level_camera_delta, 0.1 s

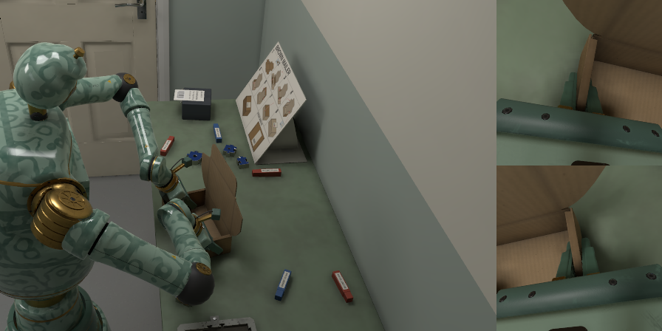R 3 1214 1145, 56 79 24, 40 0 -92, 10. L -85 1225 1340, 53 82 23, 40 0 -92, 9. Base. Camera 1245, 5 62 78, 100 -8 0

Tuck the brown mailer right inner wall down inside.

R502507499499500501499 L502512501501500497499 B500500500
